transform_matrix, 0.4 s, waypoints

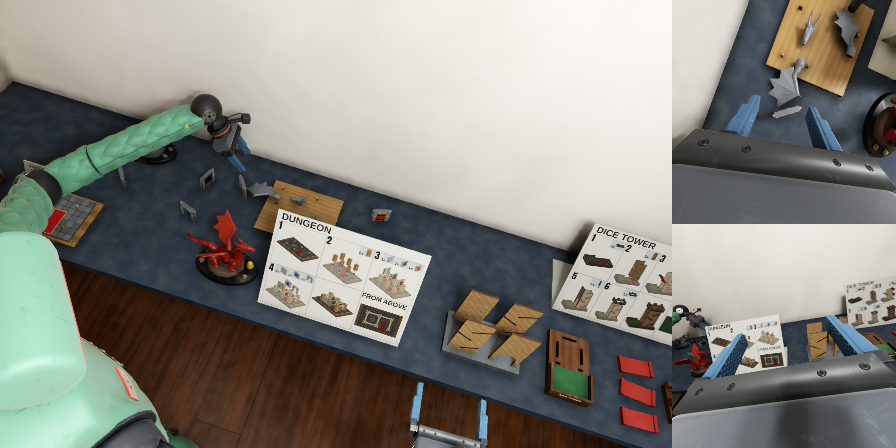R 562 -481 1221, 87 49 -7, 49 -87 4, 110. L 822 417 941, 30 -40 -87, -80 -60 0, 65. Base. Camera 99 -441 2187, 49 32 -81, 68 -72 13
right matrix: 0.042 0.490 0.871 0.562 0.072 -0.871 0.486 -0.481 0.997 0.042 -0.072 1.221; gripper: 0.110
left matrix: 0.518 -0.802 0.296 0.822 -0.693 -0.597 -0.405 0.417 0.501 0.005 -0.865 0.941; gripper: 0.065
base: 0.000 0.000 0.000

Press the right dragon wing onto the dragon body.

right matrix: 0.041 0.490 0.871 0.562 0.072 -0.871 0.487 -0.482 0.997 0.043 -0.071 1.220
left matrix: 0.526 -0.790 0.316 0.846 -0.669 -0.613 -0.420 0.365 0.525 0.009 -0.851 0.872
